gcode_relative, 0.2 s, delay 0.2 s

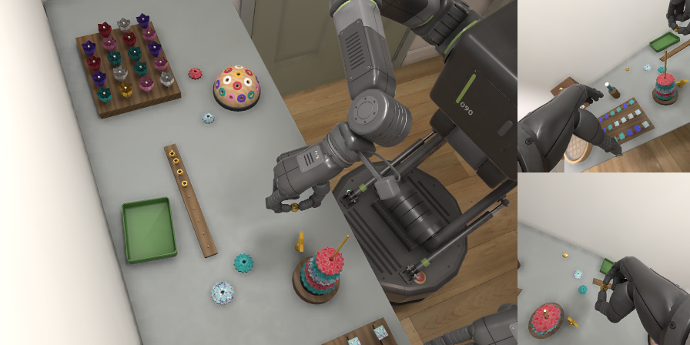R 611 -30 245, 7 12 -99, 92 -39 2, 4, tips 18 33 106, 18 60 108, 6 44 68, -10 42 61, -22 40 55. L 534 277 293, -2 -8 -100, -98 20 0, 96, tips 15 12 123, 21 -106 124, 4 -106 125, -13 -107 122, -28 -104 102. Camera 901 168 978, -34 -34 -88, -82 56 9

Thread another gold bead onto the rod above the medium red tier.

T1 G91 G1 X-13.5 Y32.0 Z4.1 A0.0 B0.0 C0.0 S1.2
